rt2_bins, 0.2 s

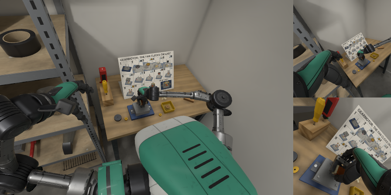R 530 -8 115, 7 -1 -100, 99 13 6, 58, tips 16 10 125, 21 83 125, 4 83 125, -12 83 122, -28 78 109. L 277 253 457, 14 -37 -92, -96 17 -21, 90, tips 15 6 125, 21 -99 125, 4 -100 125, -12 -100 122, -28 -99 105. Base. Camera -21 163 850, 59 -22 -77, -22 -97 11

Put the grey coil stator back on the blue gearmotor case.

0 128 128 126 128 128 128 139 128 123 130 128 131 129 129 129 129 128 129 128 128 128 128 128 128 128 128 128 128 15 128 128 128 128 128 128 128 128 128 128 128 128 128 128 128 128 128 128
